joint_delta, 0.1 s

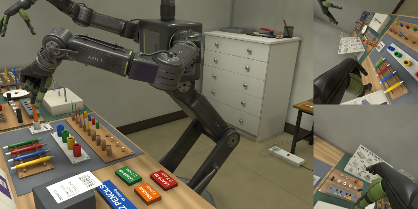R joints 106 37 -72 74 -107 90 -146, 605 -232 356, 0 0 -100, 100 0 0, 96, tips 15 -12 123, 21 106 124, 4 106 125, -13 107 122, -28 104 102. L joints 84 48 -68 79 100 -68 -59, 599 233 202, 36 6 -93, -18 98 0, 14, tips 15 -26 124, 15 -67 126, 6 -44 74, -10 -40 66, -21 -39 60. Torso joints 376. Base. Camera 629 1128 505, -41 -84 -36, -90 44 0

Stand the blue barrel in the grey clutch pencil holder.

R500500500499500500500500 L463468501444493530448501t500499500i500499500m500500499r500500499l500500500 B500500500
